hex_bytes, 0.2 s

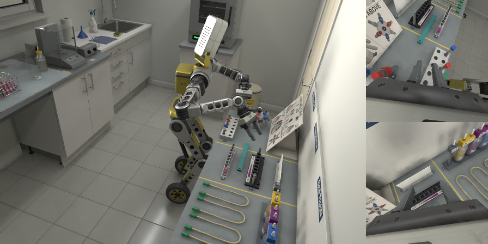R 437 836 1186, 54 71 -46, -65 0 -76, 64. L 460 932 1646, -9 70 -71, -99 -1 10, 27. Base. Camera 1886, 3 55 84, 100 -6 0

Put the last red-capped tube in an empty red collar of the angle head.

8008008008008008006AD870A028EA8A67B178BC16800800800
